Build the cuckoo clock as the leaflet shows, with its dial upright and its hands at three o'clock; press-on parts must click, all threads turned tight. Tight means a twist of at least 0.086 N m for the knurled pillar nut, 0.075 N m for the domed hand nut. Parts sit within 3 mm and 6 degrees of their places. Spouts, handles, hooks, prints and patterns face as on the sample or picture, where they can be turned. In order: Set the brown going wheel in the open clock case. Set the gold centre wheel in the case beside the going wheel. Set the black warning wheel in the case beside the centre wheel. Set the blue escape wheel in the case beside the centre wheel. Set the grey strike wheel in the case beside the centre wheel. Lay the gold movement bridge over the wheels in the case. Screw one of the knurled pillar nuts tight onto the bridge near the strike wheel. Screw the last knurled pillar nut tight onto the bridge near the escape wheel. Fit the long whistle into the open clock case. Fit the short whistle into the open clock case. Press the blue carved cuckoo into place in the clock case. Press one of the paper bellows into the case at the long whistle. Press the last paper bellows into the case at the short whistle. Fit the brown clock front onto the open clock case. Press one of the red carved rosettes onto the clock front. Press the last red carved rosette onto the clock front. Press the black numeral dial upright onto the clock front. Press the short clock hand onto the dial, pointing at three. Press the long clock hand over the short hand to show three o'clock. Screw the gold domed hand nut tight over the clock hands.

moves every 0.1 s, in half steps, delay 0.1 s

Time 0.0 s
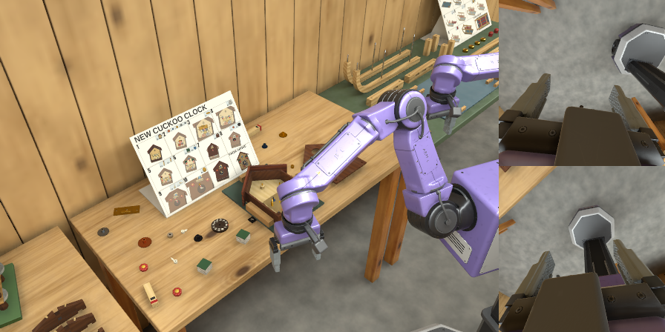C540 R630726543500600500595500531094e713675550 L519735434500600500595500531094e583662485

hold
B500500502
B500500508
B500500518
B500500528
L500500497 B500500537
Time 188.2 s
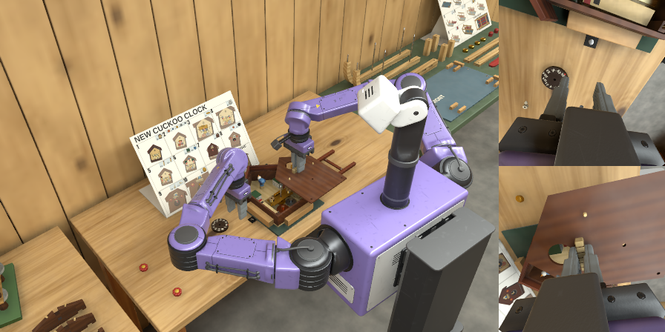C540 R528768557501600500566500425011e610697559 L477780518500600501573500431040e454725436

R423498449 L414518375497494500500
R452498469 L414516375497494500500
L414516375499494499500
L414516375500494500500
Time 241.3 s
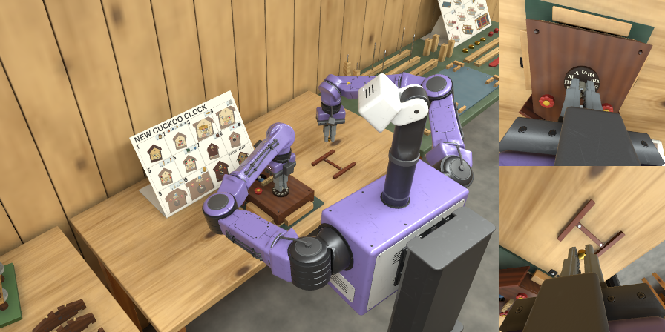C540 R562771602500600500600500507012e635701563 L515778547500600500425500434012e473732475

L500498500
hold
R497500497 L500496500
R488500484500496500500 L500480500
R471502466500492500500 L497460497
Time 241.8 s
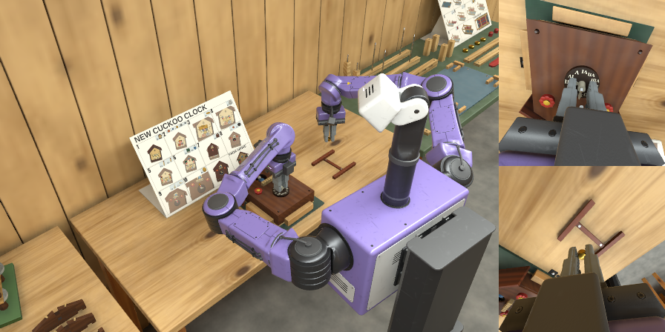C540 R562771602500600500600500507012e635701563 L515778547500600500425500434019e473732475

R450500440499486501500 L485448490
R432500418499482501500 L465450478500500500540e478478477
R417500402499478501500 L436464458500500500540
R410502392500476500500 L412478440500500500540
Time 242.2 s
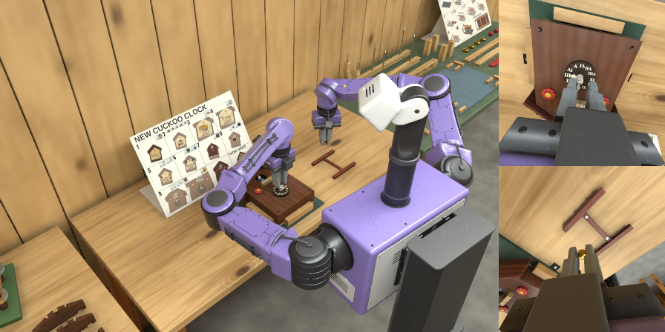C540 R556771595500600500599500513012e632700563 L514771546500600501425500434027e471728474

R406502388500474500500 L389492425500500500537e437502406
R406502388500474500500 L378500417e437512392
R408502386499474501500 L373506414e443516386
R406500388499474501500 L371508412e452518384
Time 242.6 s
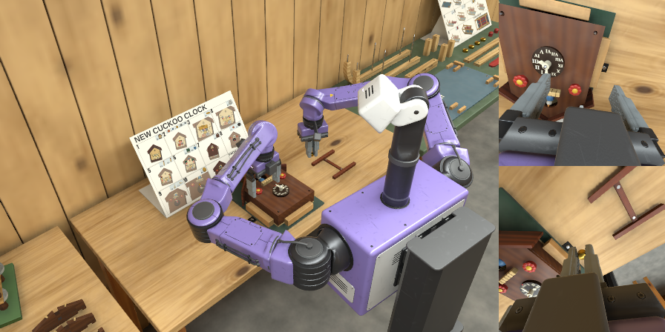C540 R542771579500600500597500525012e623699563 L499769536500600501425501434094e463728461

R406502388499474501500 L371508412
R408502389499474501500 L371508412
R410502392499476501500 L374508415
R419504401499478501500 L384508420e485508405
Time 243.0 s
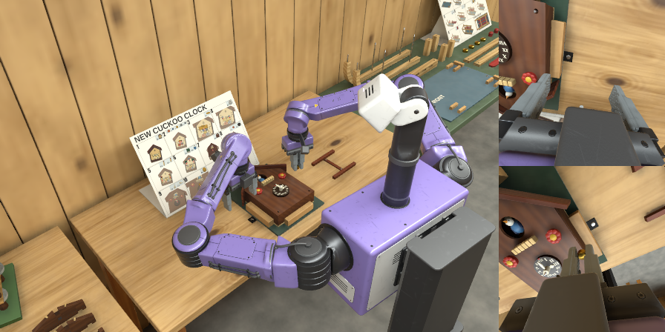C540 R528771562500600500592500538012e610698560 L480770523500600501425501434094e456730444

R434504417 L406506434
R451504439 L428504449
R470502462 L456502470
hold
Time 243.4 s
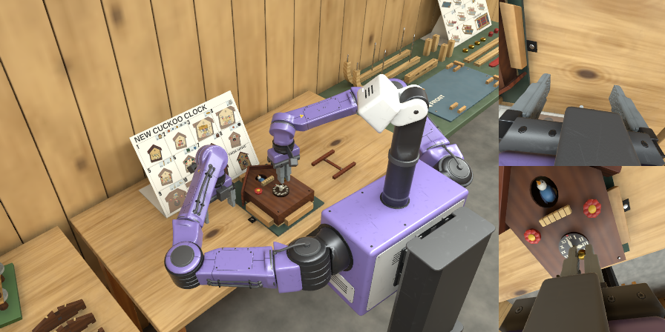C540 R517772549500600499588500547012e599699557 L464771512500600501425501434094e454731430

L492500494
hold
hold
R500500500
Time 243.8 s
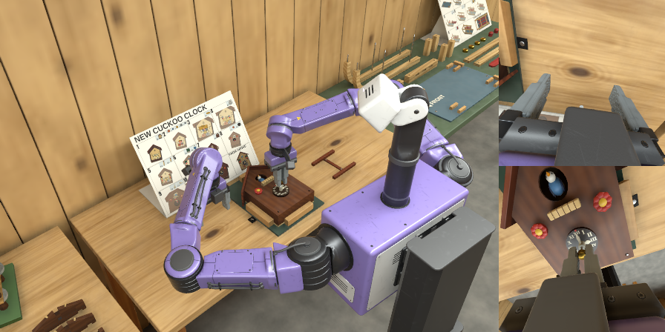C540 R515772547500600499588501547012e597699556 L461771510500600501425500434094e453731428

R500502500
R500508500501500499500
R501514501 L501500501
R500520500503500500500
R500520500
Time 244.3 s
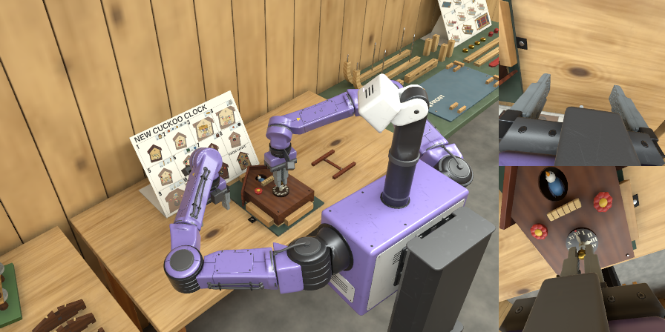C540 R515773547500600499588500547012e596700556 L461771510500600500425500434094e453731428

R500516500
hold
hold
hold
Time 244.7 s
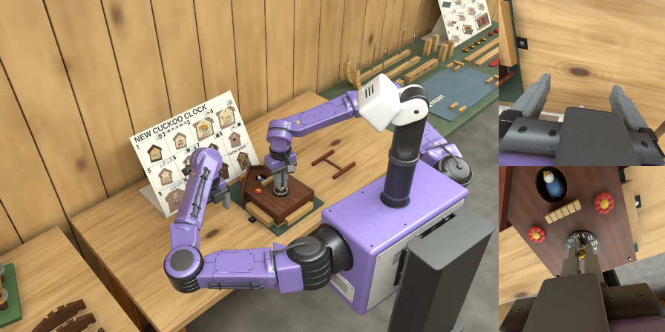C540 R515775547500600500588500547012e596701556 L461771511500600501425500434094e453731428

hold
R500504500500546500500
R500504500500592500500
R500504500500634500500
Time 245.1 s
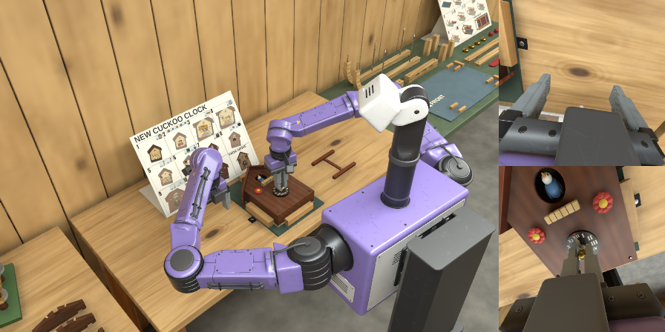C540 R515775547500600501592500540012e596701556 L461771510500600501425500434094e453731428

R500504500499654499500
R500504500499660499500
R500504500500664500500
R500504500500664500500
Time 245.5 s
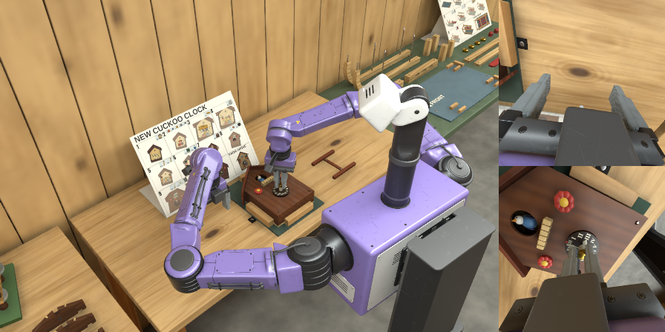C540 R515775547500600500594500465012e596701556 L461771510500600501425500434094e453731428

R500504500500664500500
R500504500500664500500
R500504500500664500500
R500504500500664500500
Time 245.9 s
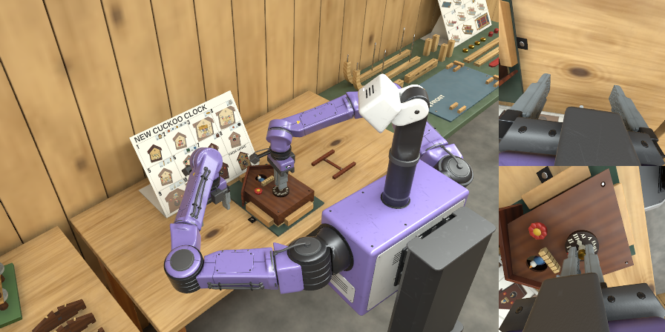C540 R515775547500600500536500407012e596702556 L461771510500600501425500434094e453731428

R499504501500664500500
R499504501500664500500
R499504501500658500500
R499504501500632500500
